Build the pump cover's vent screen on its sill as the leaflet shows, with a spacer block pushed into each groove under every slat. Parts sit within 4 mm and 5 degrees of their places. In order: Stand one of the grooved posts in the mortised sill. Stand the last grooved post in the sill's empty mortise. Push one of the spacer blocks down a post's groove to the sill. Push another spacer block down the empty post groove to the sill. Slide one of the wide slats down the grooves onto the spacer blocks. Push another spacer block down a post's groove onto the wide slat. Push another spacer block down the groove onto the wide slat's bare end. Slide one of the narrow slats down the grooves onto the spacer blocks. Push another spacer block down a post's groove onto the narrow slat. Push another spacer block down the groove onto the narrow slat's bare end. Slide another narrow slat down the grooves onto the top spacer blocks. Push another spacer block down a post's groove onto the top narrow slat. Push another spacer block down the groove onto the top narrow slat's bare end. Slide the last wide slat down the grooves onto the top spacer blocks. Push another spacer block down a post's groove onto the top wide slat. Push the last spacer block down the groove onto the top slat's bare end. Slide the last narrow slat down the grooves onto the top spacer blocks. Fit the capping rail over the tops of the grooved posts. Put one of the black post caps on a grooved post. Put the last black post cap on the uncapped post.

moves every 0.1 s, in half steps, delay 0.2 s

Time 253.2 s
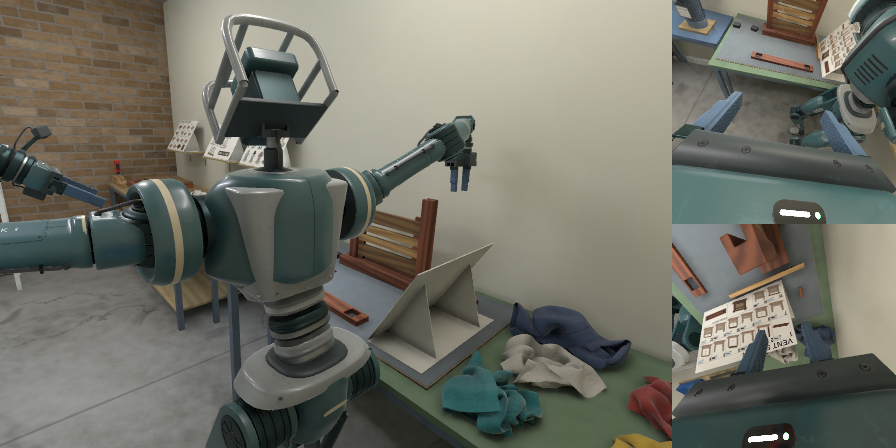C515 R611549551505600491583501556048e575507490 L371544445566551555564501423110e361543350

B457500499
B469500499
B483500499
hold
hold
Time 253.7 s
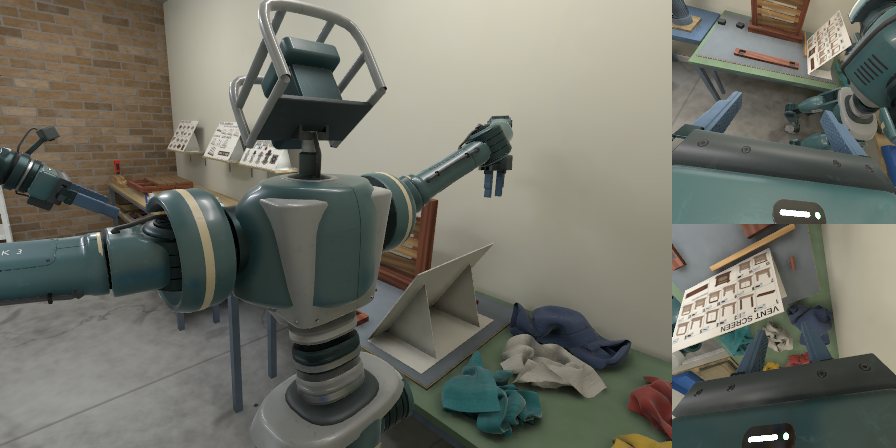C515 R630549531504600492583501556048e593507470 L389543426566551555564501423110e378543332

hold
hold
hold
hold
hold
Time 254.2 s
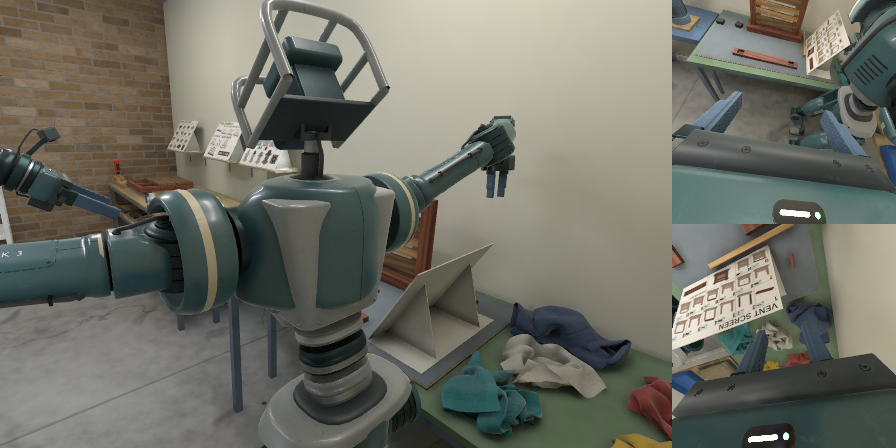C515 R630549530504600492583501556048e594507469 L389544426566551555564501423110e379543331

R510516480505502504500
R522536463510504507500
R534562473518506510500
R541582496521508513500
R543592517523508513500
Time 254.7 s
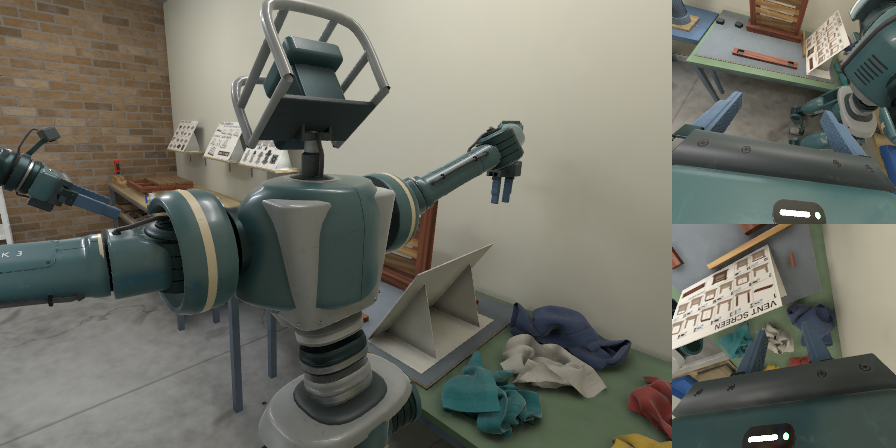C515 R633554525501600497584501554048e596509464 L390544426566551555564501423110e379543331

R542594528523508513500
R539592531525510514500
R538592533527510515500
R536594532527510513500
R531594528527510513500e510586509
